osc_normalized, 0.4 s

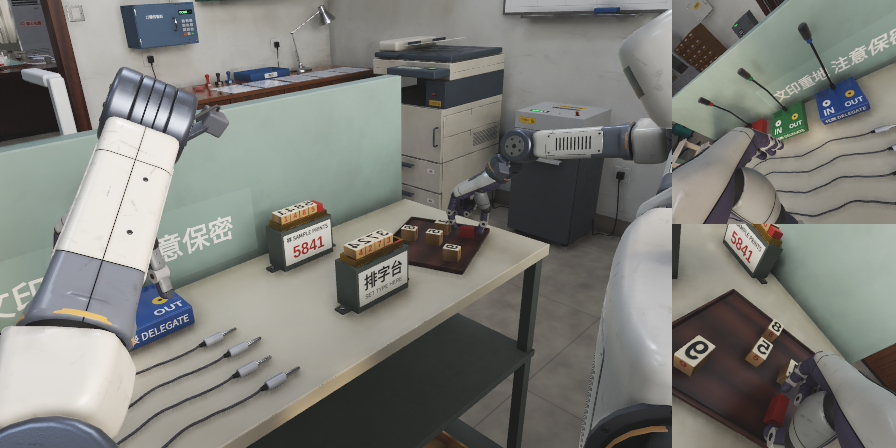R 439 -644 792, 0 0 -100, 100 1 0, 27, tips 15 18 124, 15 76 126, 6 44 74, -10 40 66, -21 39 60. L 619 126 1012, 0 0 -100, -100 0 0, 96, tips 15 12 123, 21 -106 124, 4 -106 125, -13 -107 122, -28 -104 102. Camera 137 462 1295, 47 -79 -40, -87 -49 -5

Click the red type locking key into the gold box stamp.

[0.000, 0.000, 0.000, 0.000, 0.000, 0.000, 0.63, 0.001, 0.038, 0.000, 0.004, -0.054, 0.000, 0.000, 0.000, 0.000, 0.000, 0.000, 0.000, 0.000, 0.000, 0.000, 0.000, 0.000, 0.000, 0.000, 0.000, 0.000, -1.00, 0.000, 0.000, 0.000, 0.000, 0.000, 0.000, 0.000, 0.000, 0.000, 0.000, 0.000, 0.000, 0.000, 0.000, 0.000]
